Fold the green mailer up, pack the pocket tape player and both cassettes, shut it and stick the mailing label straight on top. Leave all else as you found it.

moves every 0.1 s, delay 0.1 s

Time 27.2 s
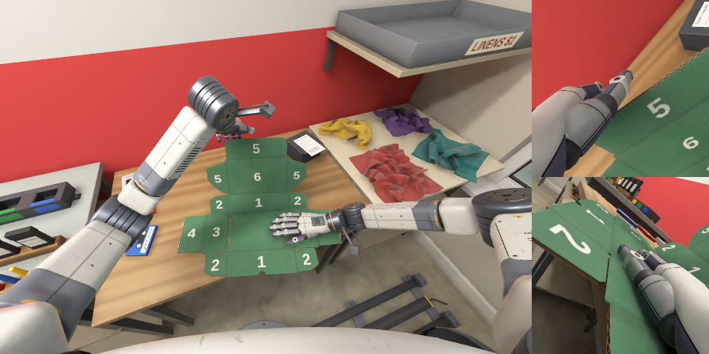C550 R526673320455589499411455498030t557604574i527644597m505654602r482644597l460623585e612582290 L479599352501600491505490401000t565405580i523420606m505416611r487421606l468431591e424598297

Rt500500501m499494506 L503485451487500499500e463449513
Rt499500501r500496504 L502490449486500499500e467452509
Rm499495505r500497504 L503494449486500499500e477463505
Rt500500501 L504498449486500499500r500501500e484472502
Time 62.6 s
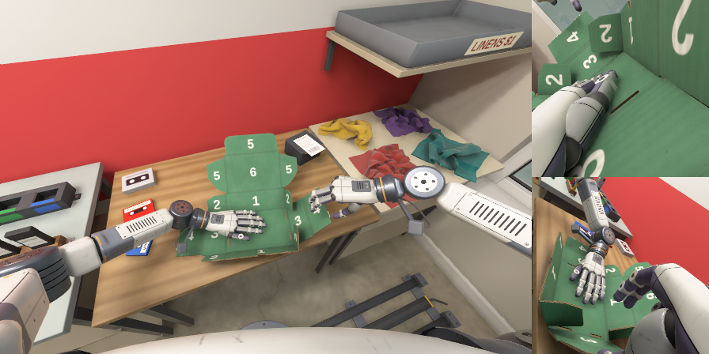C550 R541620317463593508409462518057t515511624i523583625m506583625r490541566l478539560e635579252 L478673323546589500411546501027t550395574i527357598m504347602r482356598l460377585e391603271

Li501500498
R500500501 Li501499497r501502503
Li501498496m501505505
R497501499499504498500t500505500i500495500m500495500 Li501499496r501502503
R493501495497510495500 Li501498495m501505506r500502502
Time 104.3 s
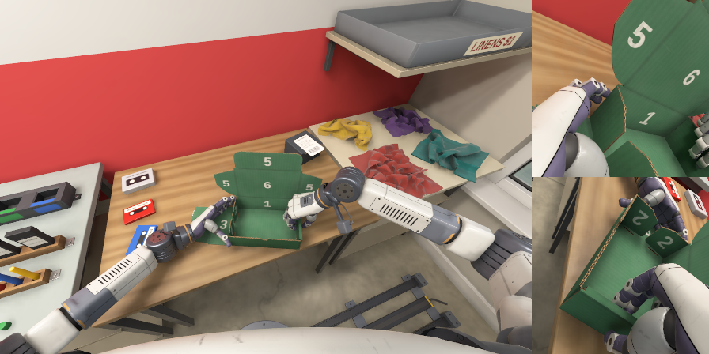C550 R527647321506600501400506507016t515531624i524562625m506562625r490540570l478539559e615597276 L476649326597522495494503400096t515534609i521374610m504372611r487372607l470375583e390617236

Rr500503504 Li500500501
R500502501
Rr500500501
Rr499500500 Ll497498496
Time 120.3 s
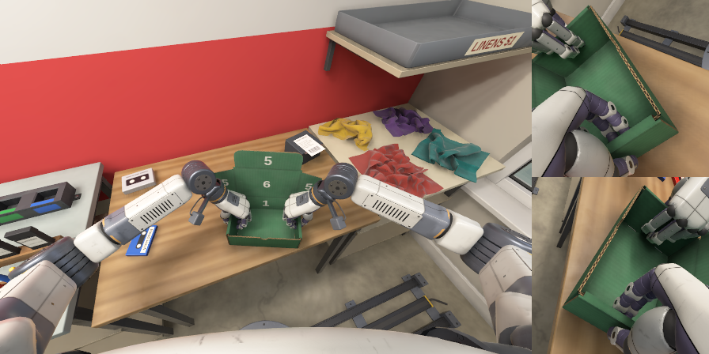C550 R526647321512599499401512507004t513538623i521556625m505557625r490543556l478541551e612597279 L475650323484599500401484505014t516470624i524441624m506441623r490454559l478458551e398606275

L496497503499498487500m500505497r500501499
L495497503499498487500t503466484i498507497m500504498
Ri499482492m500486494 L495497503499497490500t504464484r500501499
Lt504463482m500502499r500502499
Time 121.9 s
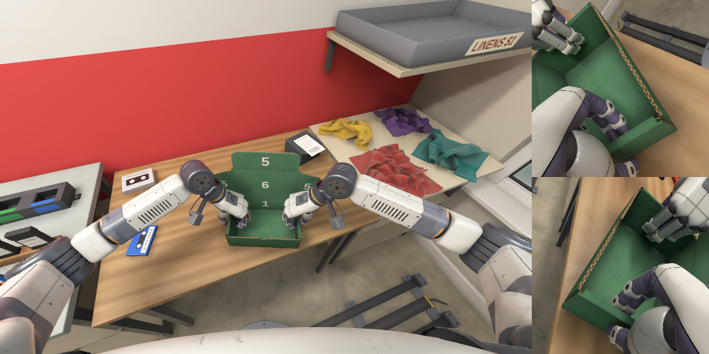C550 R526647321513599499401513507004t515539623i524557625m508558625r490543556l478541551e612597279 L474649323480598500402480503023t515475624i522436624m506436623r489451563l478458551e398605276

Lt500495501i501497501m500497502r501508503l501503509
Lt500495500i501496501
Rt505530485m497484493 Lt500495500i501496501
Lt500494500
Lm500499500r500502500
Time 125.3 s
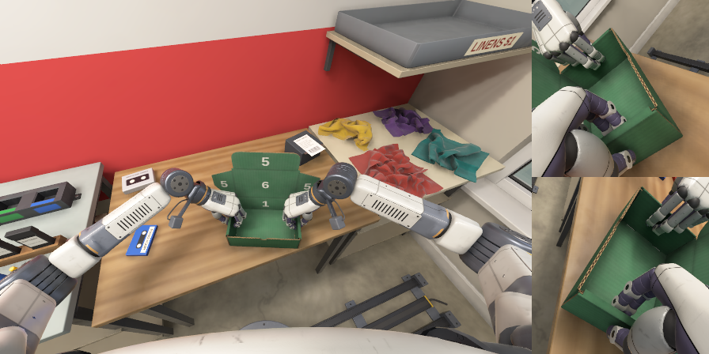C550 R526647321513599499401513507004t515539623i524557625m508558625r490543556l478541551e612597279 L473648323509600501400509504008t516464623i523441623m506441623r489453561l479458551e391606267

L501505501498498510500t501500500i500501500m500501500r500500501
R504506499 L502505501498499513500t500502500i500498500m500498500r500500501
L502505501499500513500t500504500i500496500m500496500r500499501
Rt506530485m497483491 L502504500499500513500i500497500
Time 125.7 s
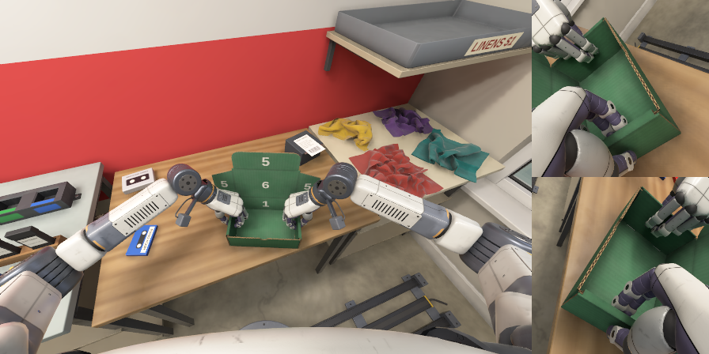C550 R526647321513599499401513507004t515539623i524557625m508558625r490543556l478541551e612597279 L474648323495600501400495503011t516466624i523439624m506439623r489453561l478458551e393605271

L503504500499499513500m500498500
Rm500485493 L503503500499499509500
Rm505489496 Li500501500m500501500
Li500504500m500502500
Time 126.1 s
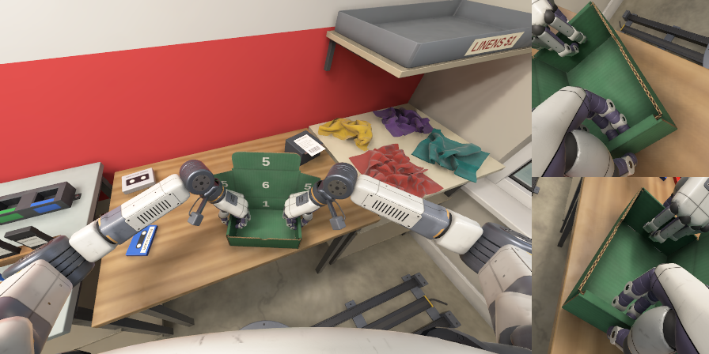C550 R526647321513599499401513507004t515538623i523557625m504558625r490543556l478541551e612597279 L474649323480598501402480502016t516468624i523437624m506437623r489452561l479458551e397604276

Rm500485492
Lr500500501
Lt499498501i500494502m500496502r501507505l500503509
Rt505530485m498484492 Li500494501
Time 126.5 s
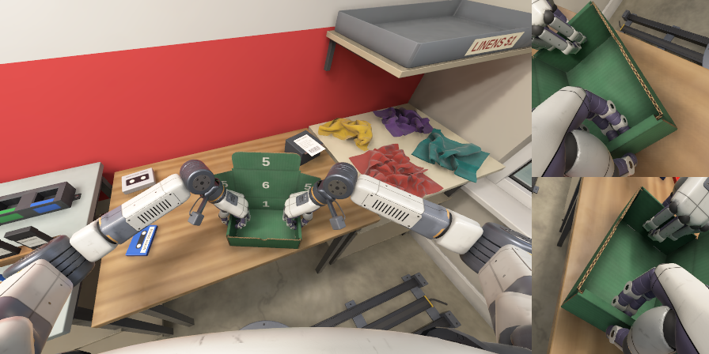C550 R526647321513599499401513507004t515538623i524557625m507558625r490543556l478541551e612597279 L474649323480598501402480502015t516468624i523439624m506438624r489452562l479458551e397604276

Lt499497501r501506504
Lt500499500i500501500m501500500
Rm501485493 L498503500499500500500t501491497i500506499m500505498r500502500l501499500
Lt502479492i499512497m500510496r500501498l501499498
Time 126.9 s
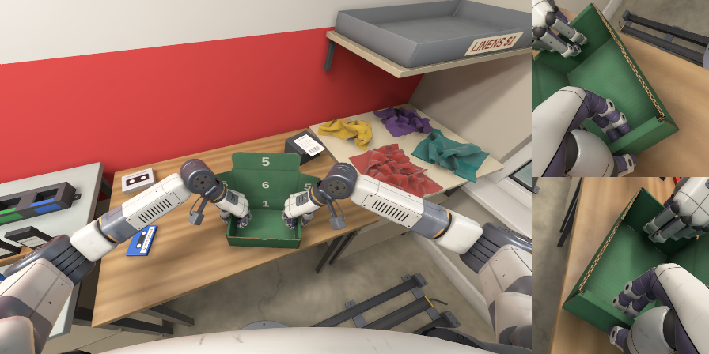C550 R526647321513599499401513507004t514538623i523557625m504558625r490543556l478541551e612597279 L474648323480598501402480503018t515468625i523434625m506434625r490458565l478461559e397604276

Lt504469486i498516495m499515494r500500497
Rm499484492 Lt504467484i498513495r500500497l501500497
Lt504467484i498512496m499511496r500500498
Lr500499498l501500498
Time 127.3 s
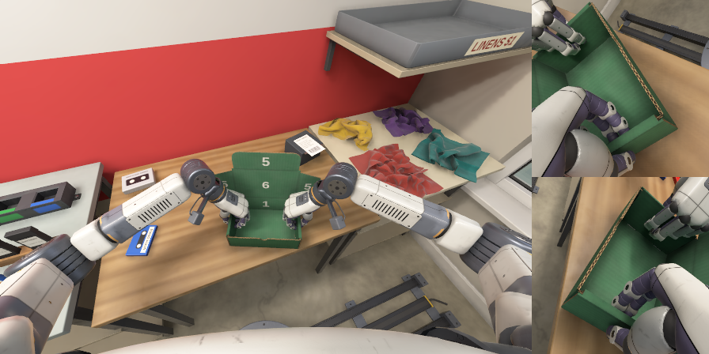C550 R526647321513599499401513507004t515538623i524557625m505558625r490543556l478541551e612597279 L474648323480598501402480503006t515464624i523442623m506442623r490457562l479460557e397604277

Lr500499498l500500498
Rm501485493 Ll500500498
Lr500500498l500500498
Ll500499498
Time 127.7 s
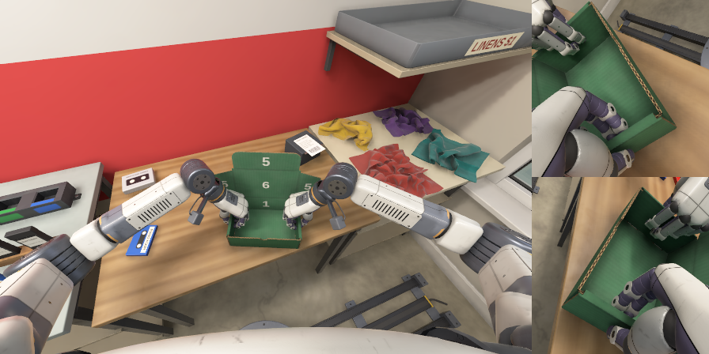C550 R526647321513599499401513507004t515538623i524557625m505558625r490543556l478541551e613597279 L474648323480598501402480503004t515462623i522443624m505443623r490455560l479461554e397604277

Rt505530485m499484492 L500502500499500497500r500501498l500499498
L500502500499500493500t504471486l500499498
L499502500499500491500
Rm502486493 L499502501499499490500
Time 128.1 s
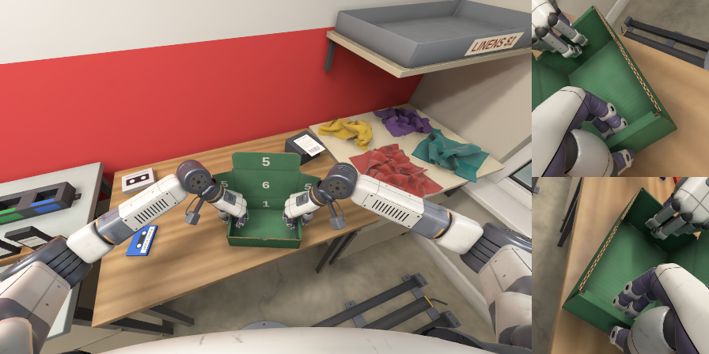C550 R526647321513599499401513507004t514538623i523557625m503558625r490543556l478541551e612597279 L474648323486599500401486503004t515462623i522443624m505443623r490456558l479459552e396604275

L499503501499499489500
L498503501499499489500m500509495r500501499l500499499
Rm500484492 L498504501499499489500t504470485
L498504501499499488500
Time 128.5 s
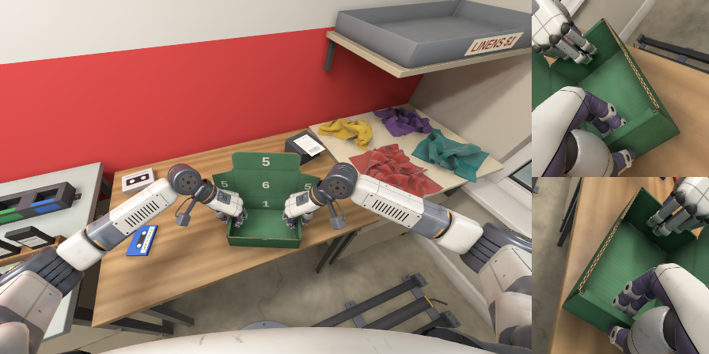C550 R526647321513599499401513507004t514539623i524557625m505558625r490543556l478541551e612597279 L474648323499600500400499504004t515463623i522444624m505444623r489455558l478459551e393605271

L497505500498499488500
L497505501498499488500
L498506501498498490500t503470485
L498506501498498494500
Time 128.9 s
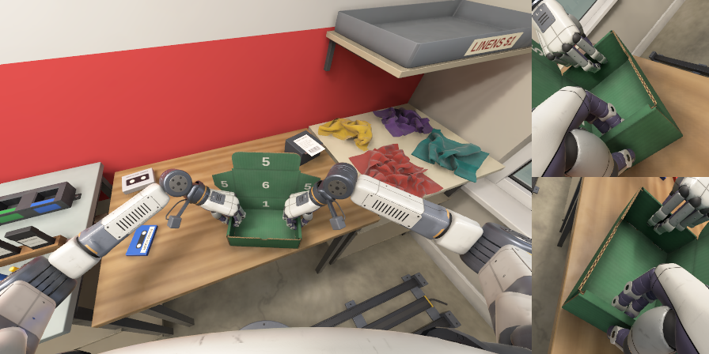C550 R526647321513599499401513507004t514538623i523557625m504558625r490543556l478541551e612597279 L473648324513599501401513505004t515463623i522444624m506444623r489455558l478458551e391607267

hold
Lr500501499
hold
L500506500497498500500t502473487i499508496m500507496
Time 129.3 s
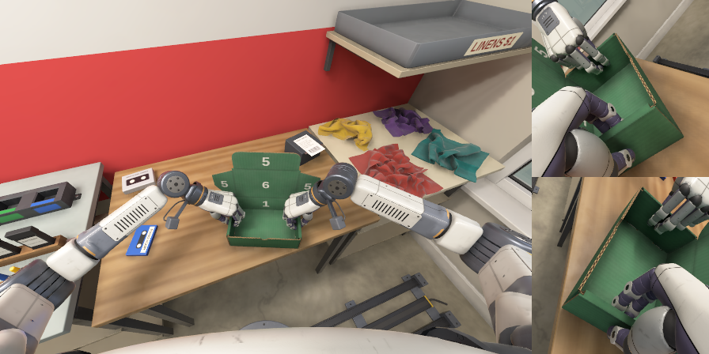C550 R526647321513599499401513507004t514538623i523557625m504558625r490543556l478541551e612597279 L473648324516599501401516505004t515463623i522444624m506443623r489455558l478458551e391607265

L500507500498499505500t501480492i500504498m500504498
Rt505529486 L501508500498499511500t500484494i500502499m500502499
L501509500498499514500t500488495i500501499m500501499
L501511500498498512500t499491497r500501499
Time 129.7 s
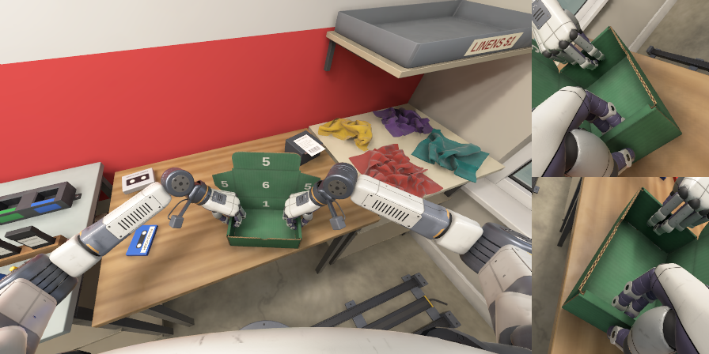C550 R526647321513599499401513507004t514538623i523557625m504558625r490543556l478541551e612597279 L473648324505600501400505504005t515462623i523442624m506442623r489455557l478458551e392606268

L500514500498499508500t499493498i500501500m500501500r500501499
L500516500t501493498i500501500m500500501
L499519500t501493498i500500501
L498521499t501493498m500499500
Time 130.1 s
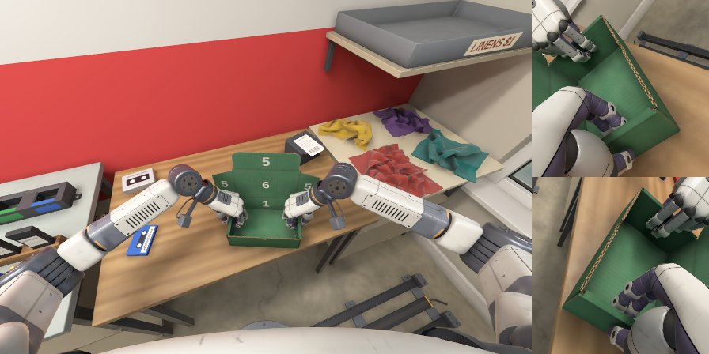C550 R526647321513599499401513507004t514538623i523557625m504558625r490543556l478541551e612597280 L474649324496600502400496503006t515463623i523442624m506441624r490456554l478458550e393606271

L497523499i500499500
L497525499t500492498r500500502
L496525499t500492498
hold
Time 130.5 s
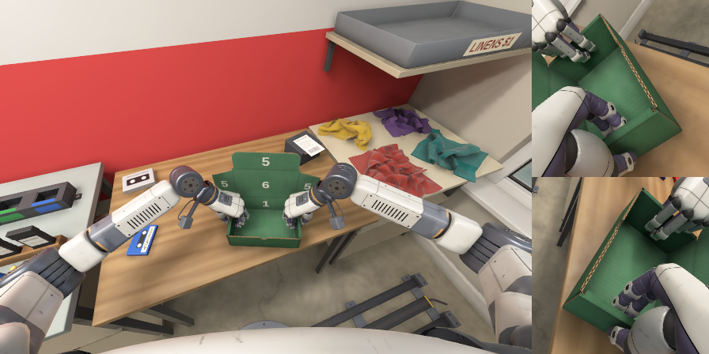C550 R526647322513599499401513507004t514539623i523557625m504558625r490543556l478541551e612597280 L474650325497600504400496504010t516466624i523441624m506440624r490457552l478458550e394606272

hold
R500502501499498499500 L495516498t500491497r500500503l500500501
R497499502499497499500 L495508498t500494498i500499501m500499501r500499506
R497498502 L495501498495499501500t500499499i500498501m500498501r500500508l501502505
R498498501500499499500 L496495499496499503500t500502500i501497501m500498501r500502509l501502508
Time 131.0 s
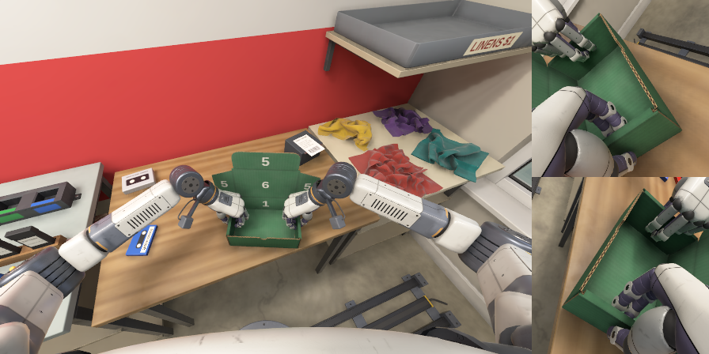C550 R525647321513599499401514505004t514538623i523557625m504557625r490543556l478541551e611597280 L474649324495600503400495504010t515466624i523441624m506440624r490457552l477458551e393606271

L499492499497499506500t500504501r500503512
L501492500498499508500r500502509
L502495500r500501505
R500501500 L501498500500500502500m500499501r500500501l501500501
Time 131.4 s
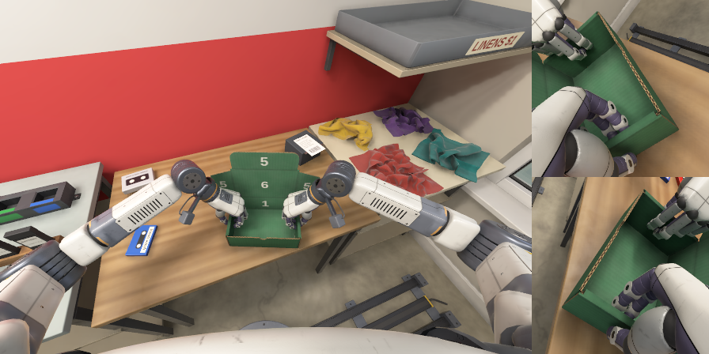C550 R525646321514599499401514504004t514538623i523557625m504557625r490543556l478541551e611597280 L473647323487599500401487503015t515468625i524438625m506439625r490460565l478460558e394604274

hold
L500500500
hold
Rt503530486i497483492
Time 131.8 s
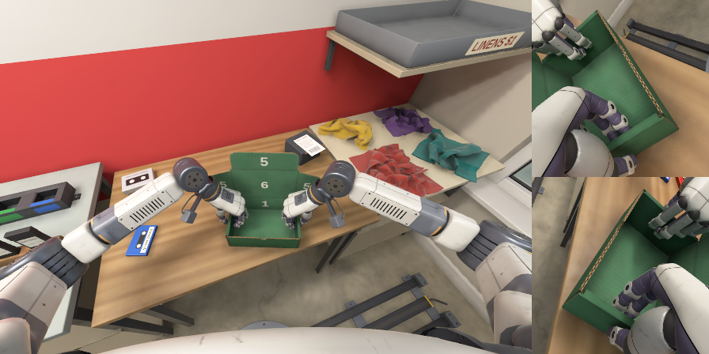C550 R525646321514599499401514504004t514538623i523557625m504557625r490543556l478541551e611597280 L473646323486599500401486503016t515469625i524438625m506437626r490460566l479460559e395604274

hold
L500501499
R501500499
hold
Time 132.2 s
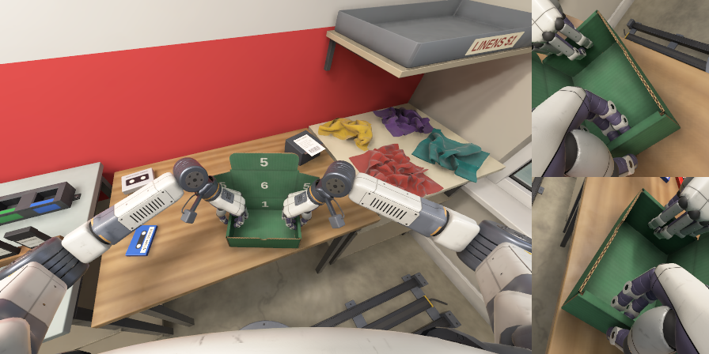C550 R525646321514599499401514504004t514537624i524556625m504557625r490543556l478541551e611597280 L473646323486599500401486503016t515469625i524438625m506437626r490460566l479460559e395604274

hold
hold
Rt502525489i497487495m502488494 Lt500493499i500504500m500506499
Rt502520492i497489496m502491495
Rt501517494i497491497m501492496 Lt500494500i500505500m500505500
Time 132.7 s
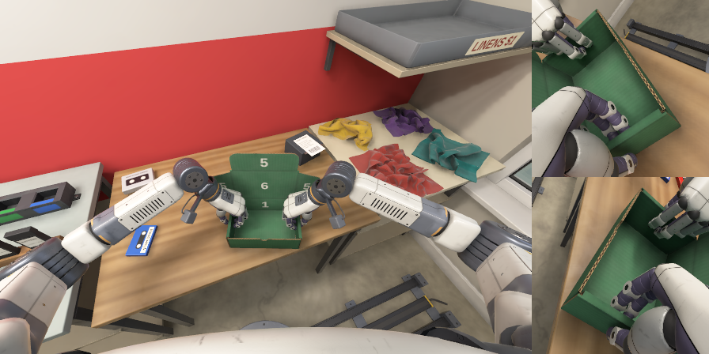C550 R526646320514599499401514504004t514537624i525556625m506557625r490543556l478541551e612597280 L473646323486599500401486503011t515466624i524439625m506440625r490460566l479460559e395604274

Rt500514495i497491497m499493496 Lt500496500i499500500m500499500
Rt500513496i498492497m499493497 Lt500498499i499501499m500502499
Rt500512496m500494497 Lt501494498i499503499m500504498r500500498l500500498
Rt501511496i499493497 Lt501491496i499506498m500507497r500500497
Rm500495498 Ll500500497
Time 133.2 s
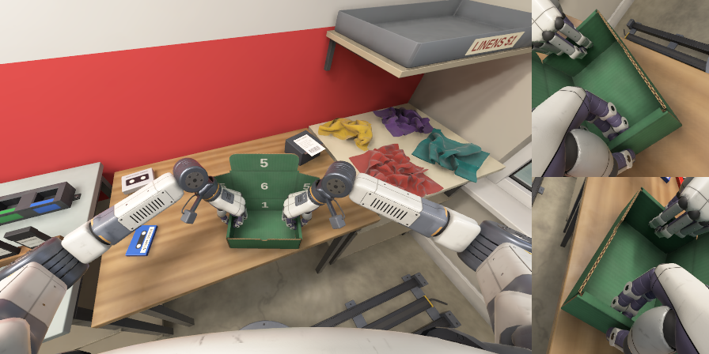C550 R526646320514599499401514504005t514537624i524556625m506557625r490543556l478541551e612597280 L473646323486599500401486503007t515463624i524441625m506441625r490460565l479460558e395604274

Rt500510497i499494498 L500500500t501491497i499506498r500500497
Lr500500497l501499498
R500500507500499500500 L500500506500499500500r500500497l501499498
R499500519500498500500 L499500515500498500500r500500497l501499498
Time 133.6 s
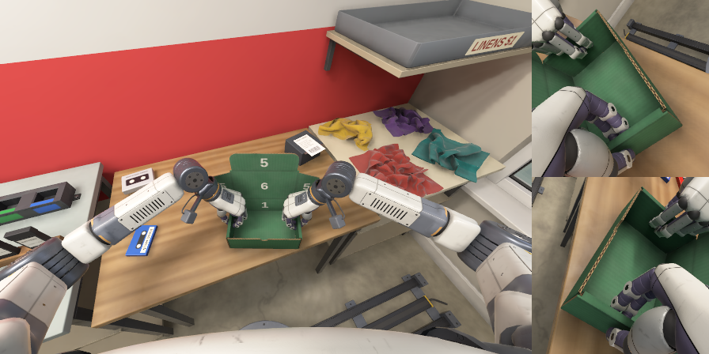C550 R525646321514599499401514504006t514536624i524557625m506557626r490543556l478541551e611597280 L473646323486599500401486503005t515462624i524441625m506442625r490460562l479460556e395604274

R498500528500497500500t501509497 L499500523500497500500
R498500532500497500500 L498500526500497500500r500500497l500500498
R499500531500497500500 L499500526500497500500
R499500531500497500500i499495498 L499500526500497500500
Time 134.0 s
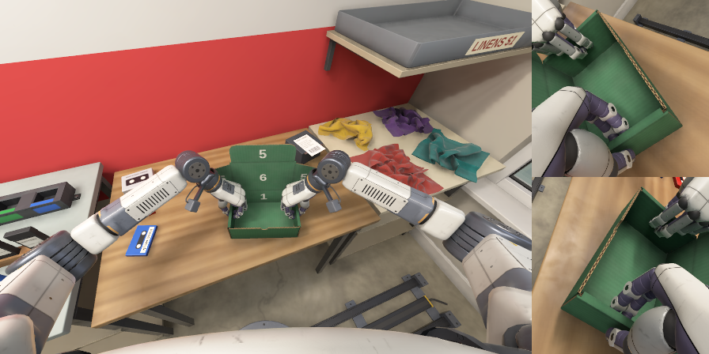C550 R525646332514599499401514500006t514536624i524556625m506557626r490543556l478541551e607597284 L473646332486599499401486499005t515463624i524442625m506442625r491460559l479459553e398603278

R499500524500497500500 L499500520500497500500r500499498l500499498
R499500513 L499500510
hold
Lt500490497i499504499r499498499
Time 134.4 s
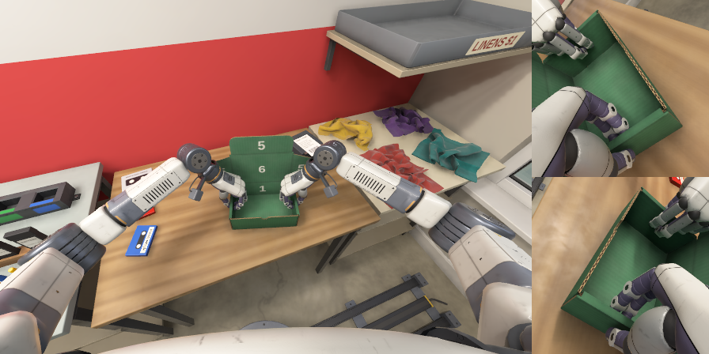C550 R525646340514599499401514497006t514536624i524556625m506557625r490543556l478541551e602596289 L472646338486599498401486496005t515463624i523442625m506442625r491459557l479458551e401602281

hold
Rt500507498i499496499m500497499 Lt500493497i500503499m500504498r500499500
R500501500500499501500t500503499i500499499m500499499 L500501500500500499500t500498499i500501499m500501499r500501500
R501502500500499502500t500499500i500501500m500501500 L499502498501499498500t500501500i500499500m500499500
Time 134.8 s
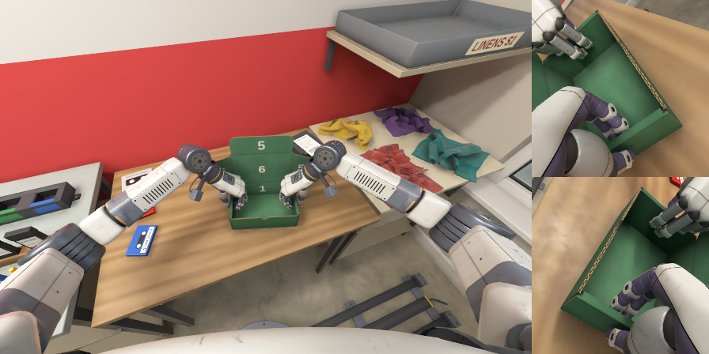C550 R525646340514599500401514497006t514536624i524557625m506557626r490543556l478541551e602596289 L472646338486599499401486496006t515463624i524442625m507442625r490458556l479458551e401602281

R501503500500499503500t500497500i500503500m500503500 L499503497501498497500t500503500i500497500m500497500r500501500
R500503500500499503500t500495500i500505500m500505500 L499503497500498497500t500505500i500495500m500495500
R500503500500498503500t500485500i500514500m500516500r500498504l500500503 L499504498500499497500t500518500i500483500m500484500r500502503l500502504
R500503500500499503500t501488500i500514500m500513500r500499504l500499503 L499503498500499497500t500516500i500486500r500501506l500501503
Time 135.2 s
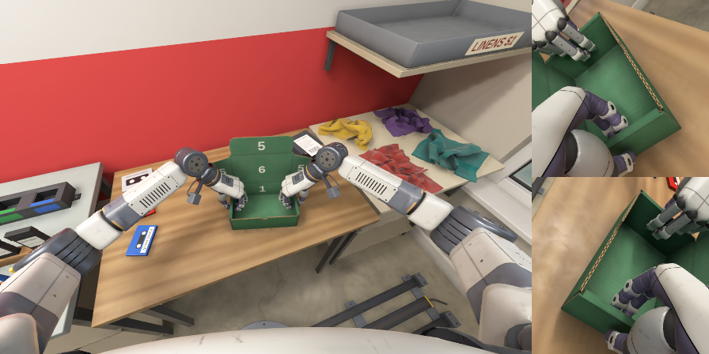C550 R525647340510599500401510495014t514532624i524561625m506561626r490543556l478541551e602597289 L472647338490600499401490494014t515467624i524438625m507438625r490459556l479458551e400603279

Ri499510500m500509500r500498507l501498506 Ll500502506
R500501500500500501500r500500504 Lt500504500r500500504
Rr500500504l500500503 Lr500500503l500500503
Rr500500502l500500502 Lr500500504l500500502
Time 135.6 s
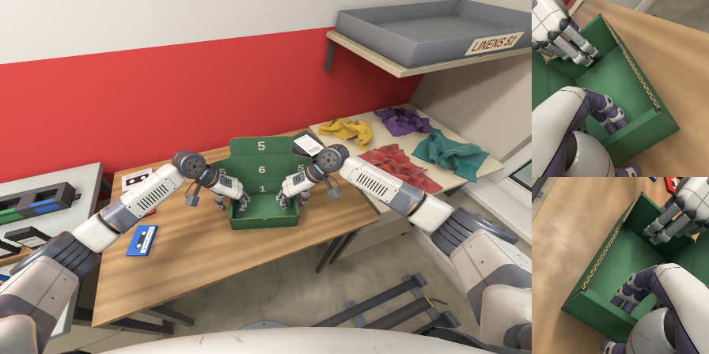C550 R525648340508600500400508494036t515521624i524573625m506573626r490541562l478539557e603598288 L472648337492600499401492493041t515481624i524425625m507425625r490461562l478461557e399604278

Rr500500503 Lr500500504
R501492500499500501500r500500503 L500493500500499499500t500512500i500488500m500488500r499499505
R502477500499501503500r500500503l501500501 L499478500500499497500t500524500i500476500m500476500l501500501
R504464499500503504500r500499502e513486500 L496464500500497495500t501526500i500474500m500471500
R506460496500505505500r500499501 L491460499500494495500t501519499r500500499
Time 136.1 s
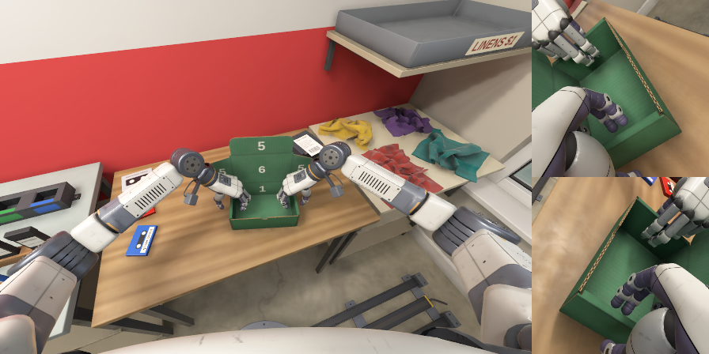C550 R525644340506600499400506495037t515521624i523573625m506573626r490541566l478539559e604597288 L472644337494600499400494492062t515491625i524414626m507414625r490460567l478461559e398603278

R511466487500508506500r500499500 L484468498500489496500t500511498
R519477475500513506500 L476482497500484498500i500496499
R524489466500517505500 L471494496500481500500
R525496462501519505500 L470498495500480500500
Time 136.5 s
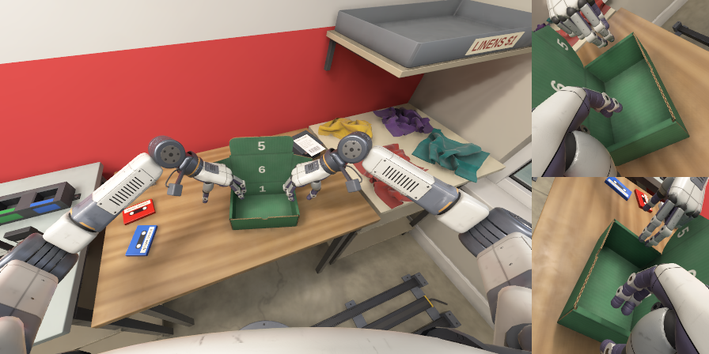C550 R529630335498600500400498507037t515521624i523573625m506573626r490540567l479540559e614591281 L466631336500600499403500477096t515511623i524396625m507394625r490460567l479461559e391599274

R521501462501519505500 L469499496500480500500e476491475
R517505461501519505500 L469500498500480500500e478489476
R513508461502519505500 L468501500500481500500
R511511460503518506500 L468501502500481500500
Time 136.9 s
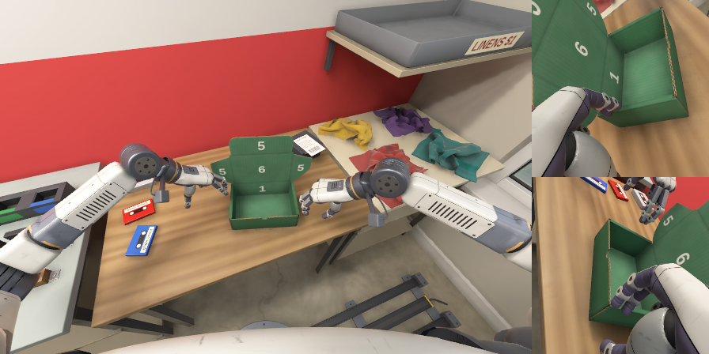C550 R538630319491600503406491533037t515521624i523573625m506573626r490540566l479540559e630584262 L453630335500600499413500451096t515512623i524394624m507394625r490460567l479461559e380596263

R510511463503518506500 L468502504500480500500
R511511468502518506500 L468502507500480500500
R509509477502514505500 L466504510500481501500
R505505488501507502500 L465504514500481501500
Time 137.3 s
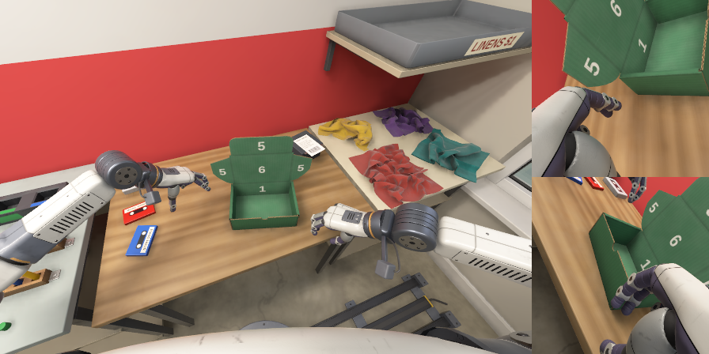C550 R542634304485598510419482556037t515521624i523573625m506573626r490540566l479540559e638572246 L440631337501600499430500428096t515512623i524394624m507394625r490460567l479461559e374593255

R501502497 L464506517500480500500
L463506520500479500500
L463507521500480500500
L464506522500480500500
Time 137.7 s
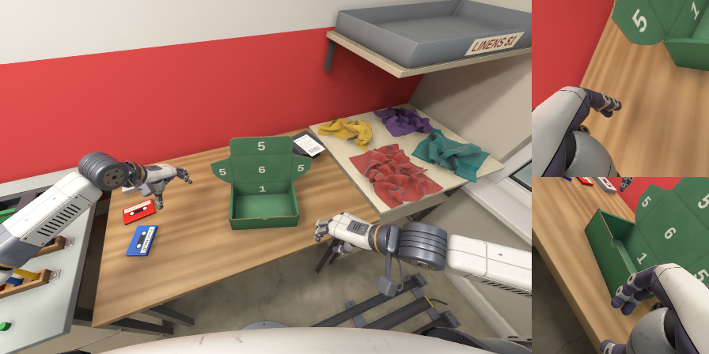C550 R543636301484598512423480561037t515521624i523573625m506573626r490540566l479540559e639569243 L425633343501600499453500412096t515512623i524394624m507394625r490460567l479461559e372591251

L464506521500480501500
L463506522500480501500
L463506523500480501500
L463507523500480500500
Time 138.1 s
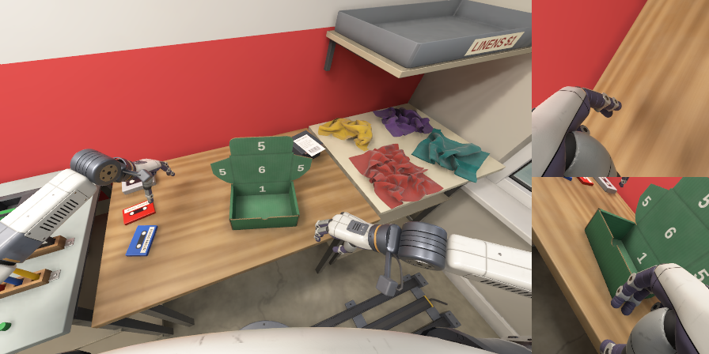C550 R543636301484598512423480561037t515521624i523573625m506573626r490540566l479540559e639569243 L410636352501600499480499402096t515512623i524394624m507394625r490460567l479461559e373592253

L464507522500480500500
L463506521500480501500
L464506521500480501500
L463506522501479501500
